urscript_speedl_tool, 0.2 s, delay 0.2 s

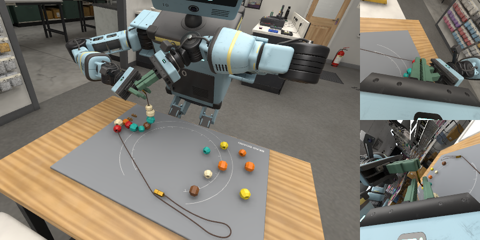R -85 315 608, 75 -1 -66, -50 63 -59, 15. L -97 278 586, -76 60 -27, -49 -24 84, 4. Base. Camera 475, 6 56 83, 99 -11 0

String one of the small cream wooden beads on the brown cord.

speedl(in_tool([0.000, 0.000, 0.000, 0.00, 0.00, 0.00]), a=5) # right
rq_move(255) # right
speedl(in_tool([0.000, 0.000, 0.000, 0.00, 0.00, 0.00]), a=5) # left
rq_move(255) # left
set_base([0.000, 0.000, 0.00])
